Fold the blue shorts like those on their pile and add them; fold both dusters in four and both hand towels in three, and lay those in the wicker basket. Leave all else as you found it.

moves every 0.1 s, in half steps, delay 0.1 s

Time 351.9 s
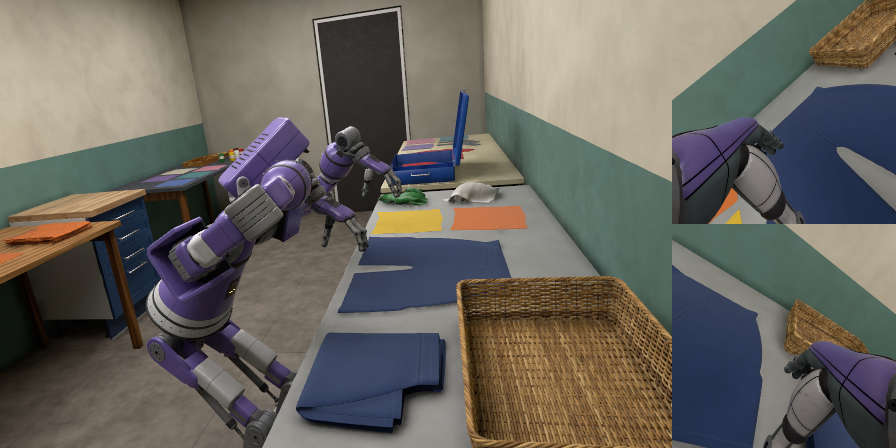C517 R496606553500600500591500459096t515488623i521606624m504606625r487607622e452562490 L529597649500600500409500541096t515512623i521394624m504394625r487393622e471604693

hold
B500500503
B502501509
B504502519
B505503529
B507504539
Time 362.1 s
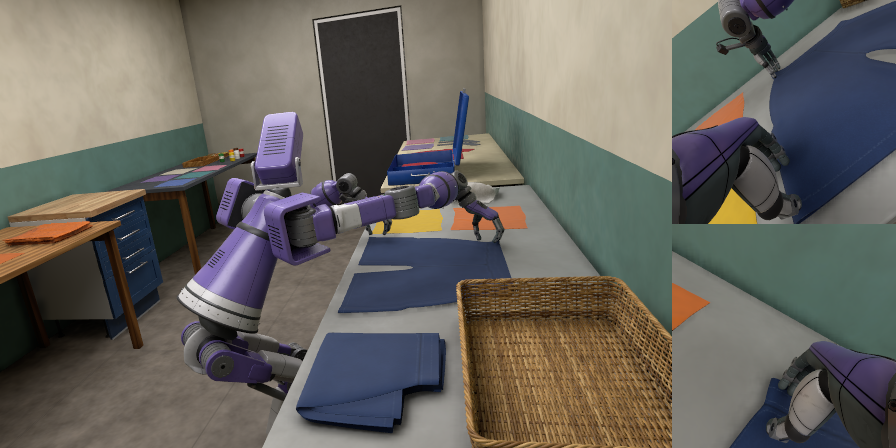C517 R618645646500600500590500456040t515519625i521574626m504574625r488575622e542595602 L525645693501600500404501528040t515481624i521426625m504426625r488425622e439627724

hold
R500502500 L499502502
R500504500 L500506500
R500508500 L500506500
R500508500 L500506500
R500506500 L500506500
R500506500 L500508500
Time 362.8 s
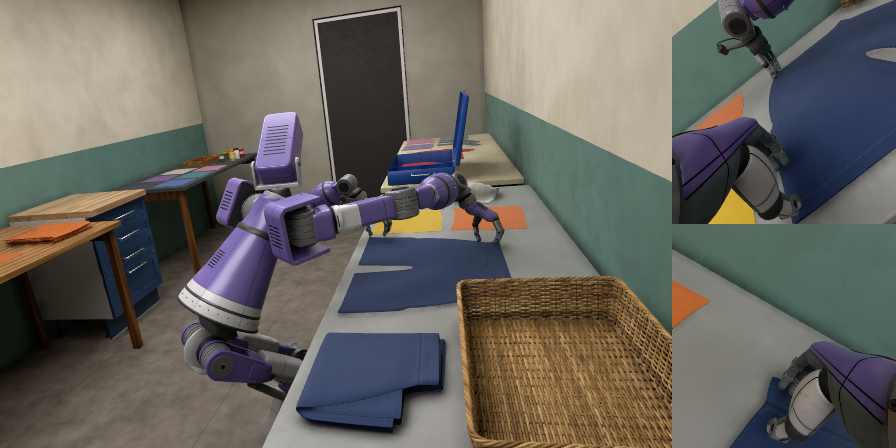C517 R618646646500600500590500456040t515519625i521574626m504574625r488575622e542595602 L525646693501600500404501528040t515481624i521426625m504426625r488425622e438628724

R500508500 L500508500
R500508500 L500508500
R500506500 L500506500
R500506500 L500506500
R500506500 L500506500
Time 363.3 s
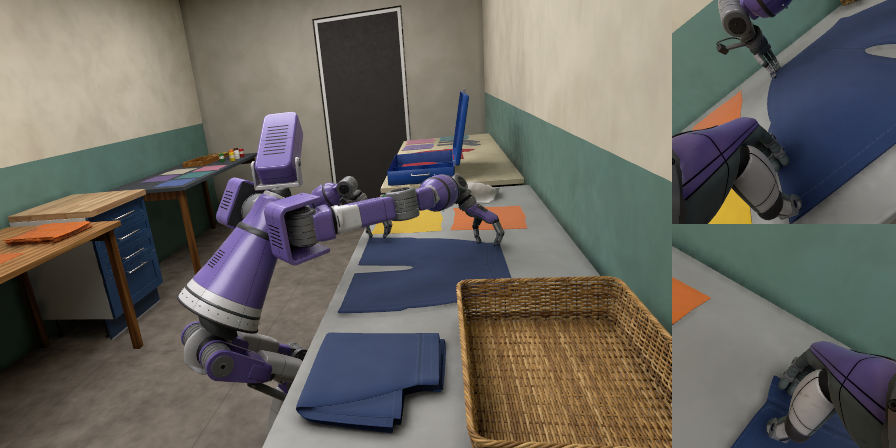C517 R618648646500600500590500456040t515519625i521574626m504574625r488575622e542596602 L525648693501600500404501528040t515481624i521426625m504426625r488425622e438629724

R500506500 L500506500
R500506500 L500506500
R500508500 L500508500
L500508500
Rm500501501 L500508500
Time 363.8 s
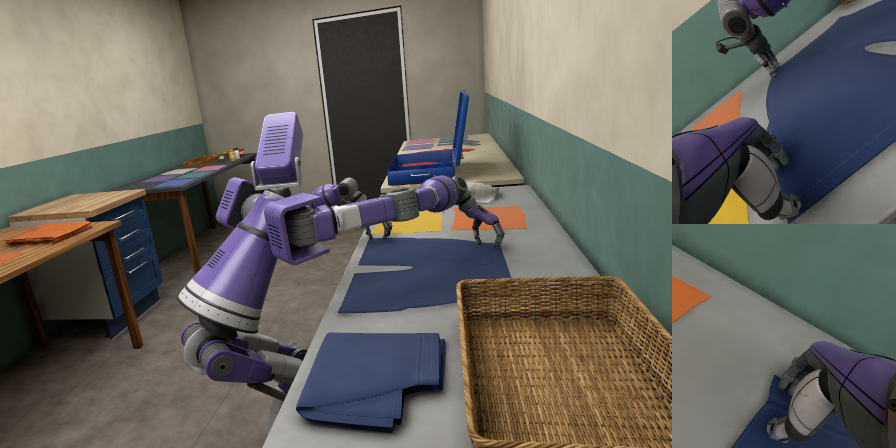C517 R618649645500600500590500456040t515519625i521574625m504574625r488575622e542597602 L525649693501600500404501528040t515481624i521426625m504426625r488425622e437630724

Ri500501500 L500508500
hold
Rm499502500 Li501500500
L502508501
hold
L500508500
Rt500502500i500498500m500499501r500498500 Lt500498500i500502500m500502500r500502500
R498508499t500507499i500497500m500499500r500494500 L503508499t500496500i500503500m500501500r500506500
R497508501499502502500t501514497i500493499m500497500 Lt501487498i500508499m500504499
R497508503t502523494i500487498m500494499r500496500 L505508498t502475494i499514497m500507498r500505500
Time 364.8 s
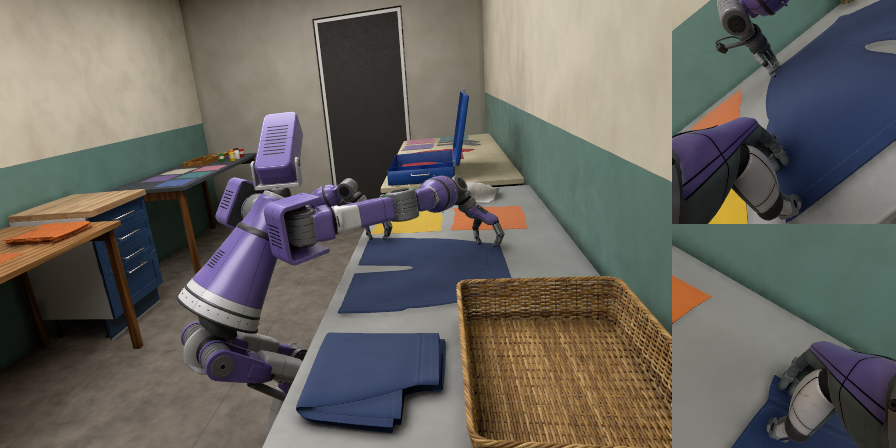C517 R618649646501600500590500456038t515521625i521573625m504573625r488573622e542597602 L525650693501600500404501528039t515480624i521427625m504427625r488427622e437630724

R494506504t502528491i500483496m501491498r500497500 Lt503468489i499519495m500510497r500503500
R495506502t502522492i500485496m501492498r500497500 L504506500i499516495m500509498r500504500
R495506502t501513495i500489497m500494499r500495500 L504504500t501488495i500511497m500507499r500505500
Rt500503500i500494499m500496500r500495500 L504504500t501494499i500509498r500506500
R497504503t500498502i500497500m500498501r500495500 L504506500t501493498i500510498m500504500
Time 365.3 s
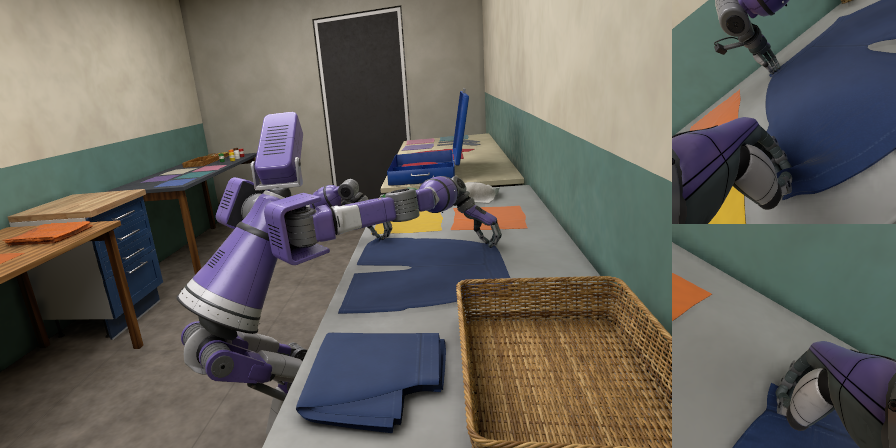C517 R617650646500600500589500455000t517549617i521558622m505563622r488566622e542597602 L526650692501600500404501528001t517455618i521439623m504438623r488435622e438630723

R497506503t498481507i500505503m500502503r500499500 L504506500t501493498r500504500
R496506505t498485506r500499500 L504506500m500504500r500504500
R496508505t499490504i500505502m500503502r500497500 L507508499t501492498
R497510503t500505499i500499500m499500500 Lt501489496i499511497m500504499r500503500
R495510502t502516495i500493498m500496499r500497500 L507506499t502484493i499513495m500505498
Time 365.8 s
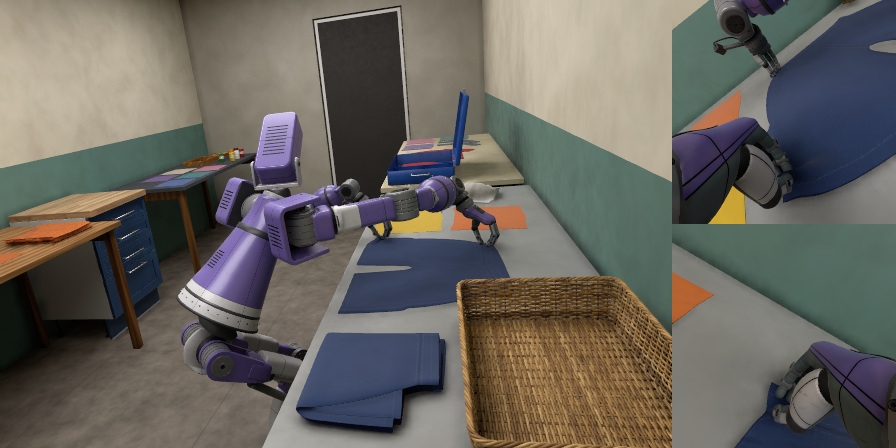C517 R616649647500600500589500455010t515536623i521560625m504563625r488562622e542596602 L527650692501600500404501528000t516456620i521442624m504441624r488441622e439630723

R495508502t503524490i499488495m500493497 Lt502482492i499514495m500506498r500502500
R497508503t503524488i499487494m501492497 L507508499t503480491i499515494m500507498r500502500
R497506503i499488495r500499500 Lt503480490i499516494
R496506505t503516492 L506508501t503479490i500517494r500502500
R497506503i500486495m500497500r500498500 L506506501m501507497
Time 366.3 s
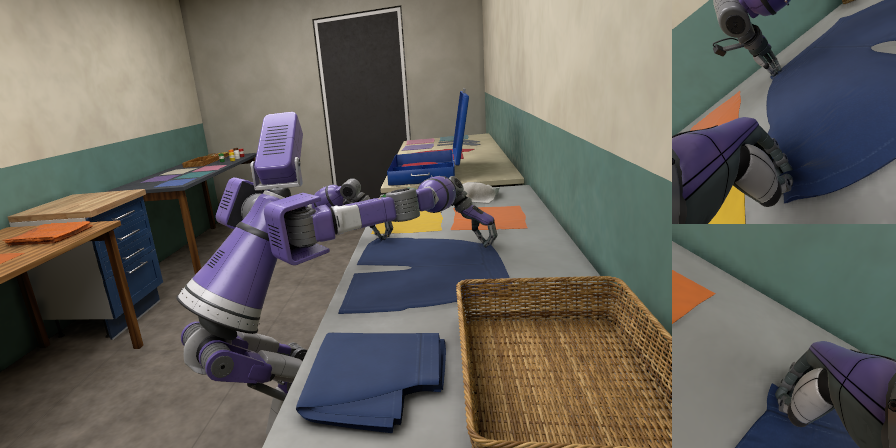C517 R615649647500600500589500455000t515551618i520557623m505557622r488559622e542596601 L528650692501600499404501528000t516456621i520442624m504443624r488444622e440630723

R502502501500500500500t500487506i501503502m499504503 L502502501500500500500t503478489i500518493r500502500
Rt500491506i501500502m499500503r500495500 Lt503477489m501508497
Ri500499501m500499502r500495500 Lm500508497r500502500
Rt500500502i500497501m500497501r500495500
Rt500503500i500496500m500496500r500495500 Lt502476488i495518492m500509496r500502500
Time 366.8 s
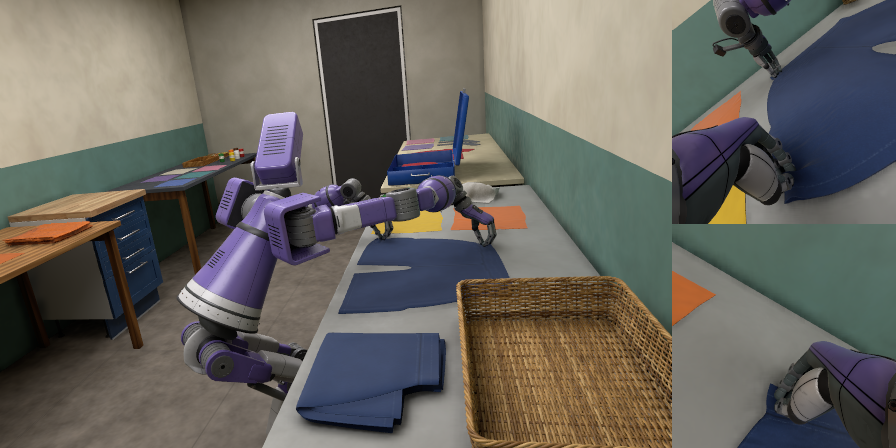C517 R615649647501600500589499455000t515544624i521556625m504556625r488554622e542596601 L529650692501600499404502528000t517456621i524443625m505444624r488447622e441630723

Rt500502500m500498500r499497500
Rt500491500i500502499m500502500r500506500 Li497519492
Rt500491500i500501500m500501501r500505500
R502506501t500487499i500505499m500505500r500508500 Li500521491
R503506499498500499500i500504500m500504501r500503500 Li496519492
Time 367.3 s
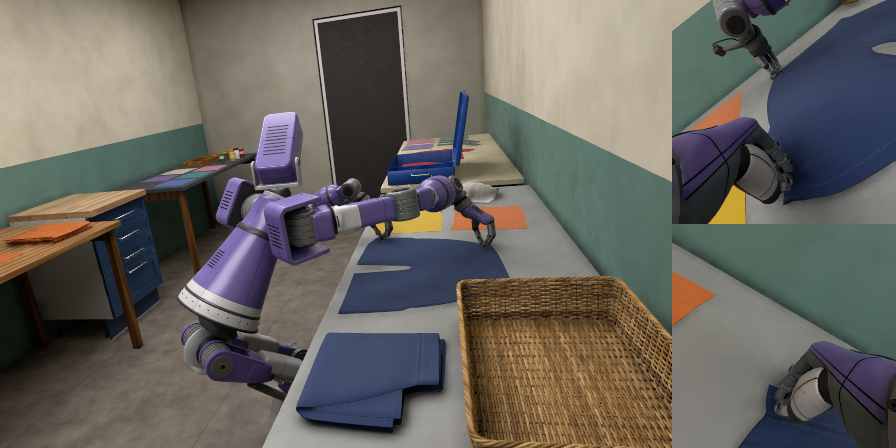C517 R615649647501600500589499455000t515541624i521555625m504555625r488555622e542596601 L529650692502600499404502528000t516455621i524443625m504444625r488449622e441630723

Rt500487500i500509500m500510501r500507500
R503504499m500509501r500504500
Rt501488501i500511501m500513501r500506500 Li499520491r500501500
R503508499i500509501m500511501r500504500 Lt506476487m501510496
R503508499499500497500t501492500i500510500m500512500r500505500
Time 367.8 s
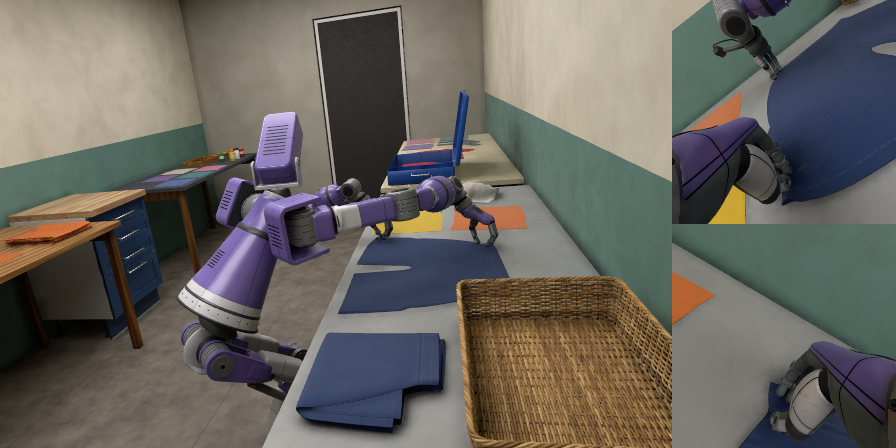C517 R615649647501600499589499455022t515526623i521563625m504563624r487562622e542596602 L529650692502600499404502528000t514455621i522444625m504444625r488449622e441630723

Rt500493500i500510500m499511501r500506500 Li492514493
R503508497i500509500m499510501 Lt505475487i492513494
Rt500503501i500500501m500500501r500499500
Rt500512499i500493500m500495500 Li496516492
R503510497498500499500t501519497i500488499m500493500 Lt506475487i494516493m500511495r500501500
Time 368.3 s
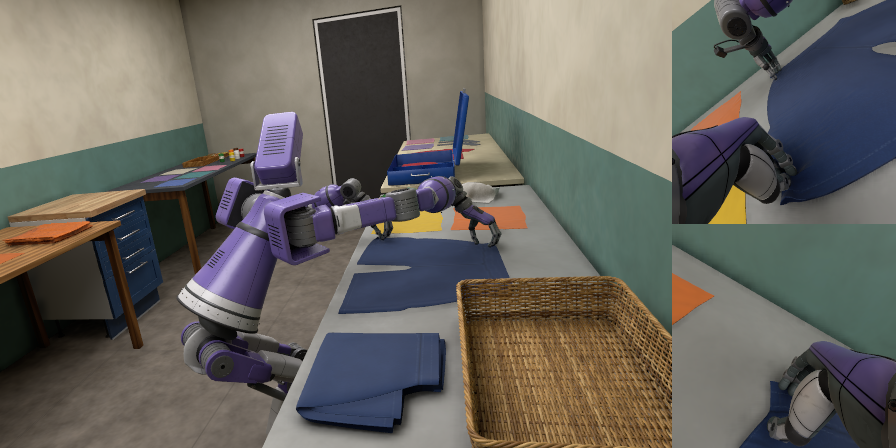C517 R616649647503600499589497455037t515521623i521573624m504573624r487569622e542596601 L529650692502600499404502528000t513455621i525447625m504444625r488450622e441630723

Rt501514497i500492498m500495499
Rt500501500i500499500m500499500r500502500 Li493515493m501512495
R502508501500500500500t499485502i500510501m500508501r500510500 Lr500501500
Rt499486503i500509502m500507502r500507500
R503508499t499484503i500511502m500508502r500507500
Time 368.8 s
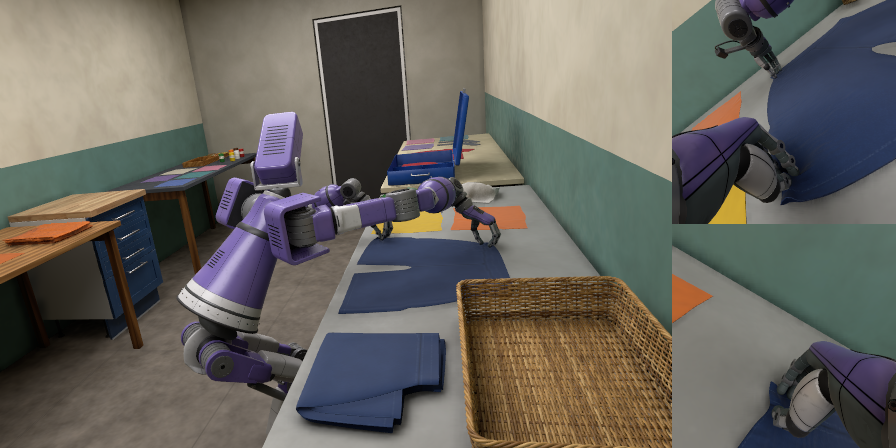C517 R616649647504600498589496455025t515529623i521568624m504570624r487571622e542597601 L529650692502600500404502528000t514455622i528450624m504443626r488451622e441630723

R501510498498500499500t500481502i500512501m500511502r500507500
R501510498t500481501i500512500m500511501
Rt500481500i500510499m500510500
Rt500484500i500501500
R499510502i500496500m500499499
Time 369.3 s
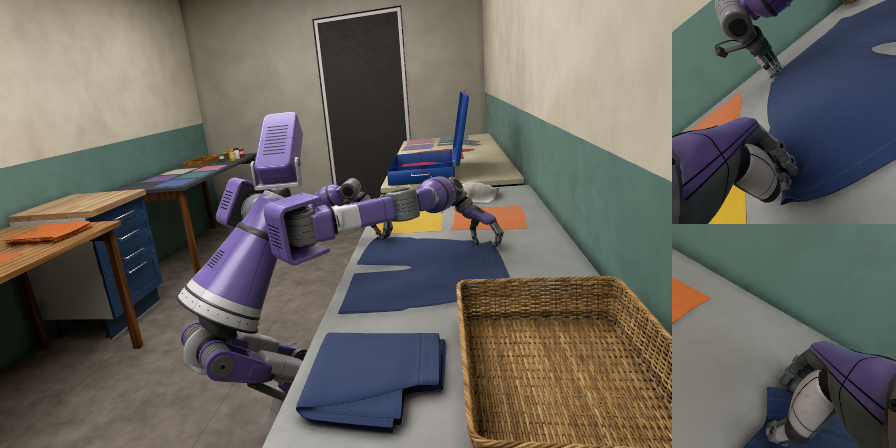C517 R617649646504600498589495455054t515514624i521583625m504583626r487579622e542596601 L529650692502600500404502528000t514455622i528450624m505443626r488451622e441630723

Rm500496500
Rt500496500m500495500
Rt501499500
Rt501501500
Rt501502500
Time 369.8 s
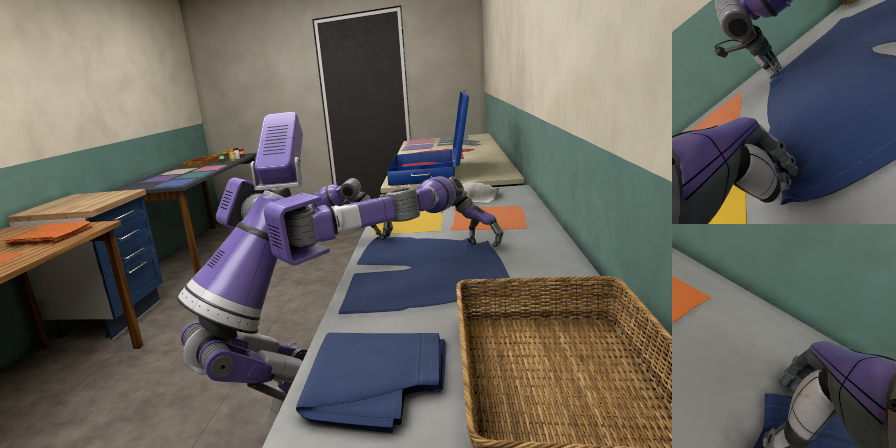C517 R617649646504600498589496455058t515507624i521580625m504579625r487580622e542596601 L529650692502600500404502528000t514455622i528450624m505443626r488451622e441630723

Rt501503500
Rt501499500i500501500m500501500r500501500
R502510501500500500500t501505500i500497500m500498500r500496500
R503510499501500503500t501504500i500501500m500501500r500501500
R503510499501500503500t501505500i500498500m500499500r500497500
R503510499501500503500t501503500r500501500
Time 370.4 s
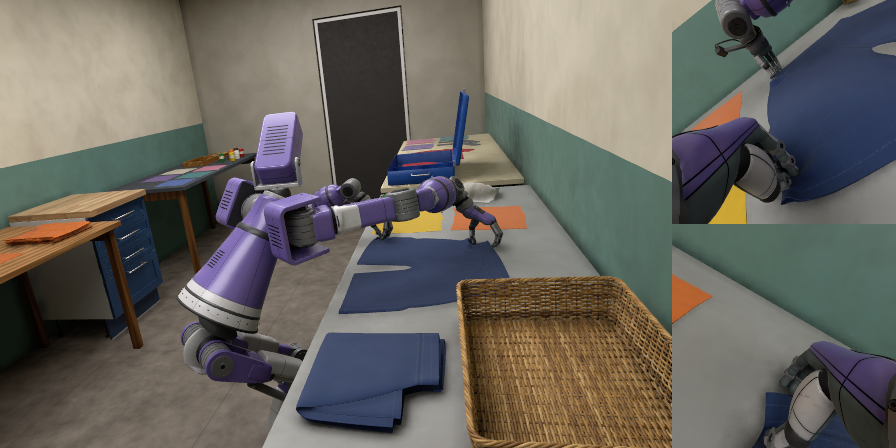C517 R616649646502600499589498455055t514509624i521579625m504579625r487579622e542596601 L529650692502600500404502528000t514455622i528450624m505443626r488451622e441630723

R502508501501500503500t501507500i500499500
R499508502t501508500i500497500m500498500r500495500
R497508503t501515499i500493499m500496499
R497508503t501521497i500488498m500493498r500494500
R497508503t501521497i500489498m500493499r500496500
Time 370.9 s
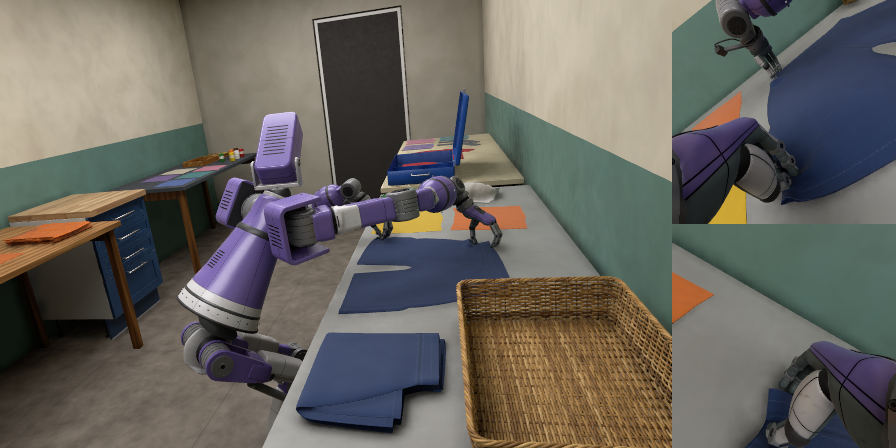C517 R616649647500600500589500455042t515517624i521573625m504576625r487574622e542597602 L529650692502600500404502528000t514455622i528450624m505443626r488451622e441630723

R497508501t501516497i500491498m500493499r500495500
R497506501t501510498i500493499m500493500r500494500
R497506503t501505500m500494500r500494500
R497506503i500496500m500495500r500494500
R497508503t500500501i500498501r500494500
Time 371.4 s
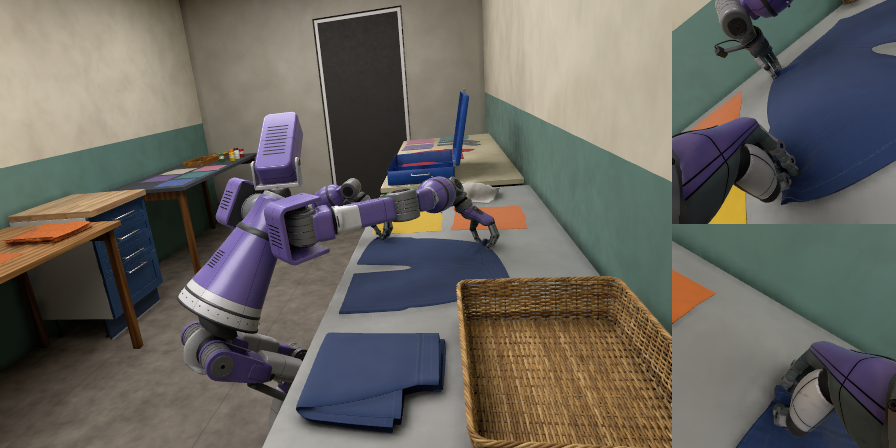C517 R615650647501600500589499455012t516537621i521561623m504566624r487566622e542597601 L529650692502600500404502528000t514455622i528450624m505443626r488451622e441630723

R497508503i500498501m500496501r500495500
R494508504t500497502r500495500
R494508504t500499501i500497500m500497500
R494510504t500499501m500497500r500496499
R494510504t500502500i500496500m500497500r500496499
